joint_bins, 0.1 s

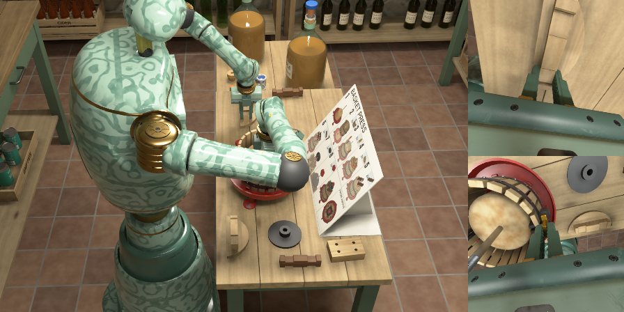R joints 90 26 -101 116 -129 95 72, 369 -69 186, 0 1 -100, -17 -99 -1, 7. L joints 61 63 -91 101 86 -73 -34, 389 350 32, 0 0 -100, 99 -16 0, 22. Torso joints 363. Base. Camera 69 -1198 1366, 12 70 -70, 98 -18 -1

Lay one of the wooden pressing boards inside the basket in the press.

128 128 128 128 128 128 128 44 128 128 128 128 128 128 128 1 128 128 128 128
